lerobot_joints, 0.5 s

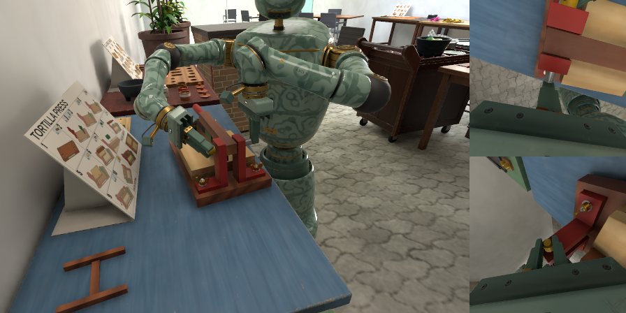R joints 113 12 -117 58 -14 56 1, 646 69 146, -2 90 -43, -26 -42 -87, 18. L joints 101 31 -71 98 141 -138 -95, 534 143 149, 1 1 -100, -54 -84 -1, 0. Torso joints 201. Base. Camera 1099 479 483, -70 -50 -51, -57 82 -3
{"right_j1.pos": 112.9, "right_j2.pos": 11.8, "right_j3.pos": -117.1, "right_j4.pos": 57.5, "right_j5.pos": -13.5, "right_j6.pos": 55.9, "right_j7.pos": 1.1, "right_grip.pos": 17, "left_j1.pos": 101.5, "left_j2.pos": 31.3, "left_j3.pos": -70.8, "left_j4.pos": 97.7, "left_j5.pos": 141.0, "left_j6.pos": -137.7, "left_j7.pos": -95.0, "left_grip.pos": 0, "t1.pos": 200.9, "forward.pos": 0.0, "left.pos": 0.0, "turn_left.pos": 0.0}

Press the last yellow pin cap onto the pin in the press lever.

{"right_j1.pos": 112.9, "right_j2.pos": 12.4, "right_j3.pos": -116.7, "right_j4.pos": 59.5, "right_j5.pos": -13.0, "right_j6.pos": 54.0, "right_j7.pos": 1.7, "right_grip.pos": 0, "left_j1.pos": 101.5, "left_j2.pos": 30.1, "left_j3.pos": -70.8, "left_j4.pos": 95.8, "left_j5.pos": 140.6, "left_j6.pos": -137.9, "left_j7.pos": -95.6, "left_grip.pos": 0, "t1.pos": 200.9, "forward.pos": -0.1, "left.pos": 0.1, "turn_left.pos": 0.0}
